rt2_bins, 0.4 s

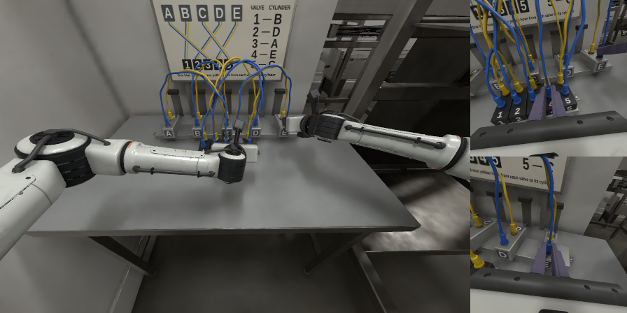R 731 -215 105, 90 10 -43, 11 -99 0, 13. L 626 -8 73, 90 -7 -43, -7 -100 1, 13. Base. Head 0 43. Camera 154 0 437, 73 0 -68, 0 -100 0

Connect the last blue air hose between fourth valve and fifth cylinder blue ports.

0 128 128 128 128 127 128 200 128 128 128 128 127 128 200 128 128 128 128 128
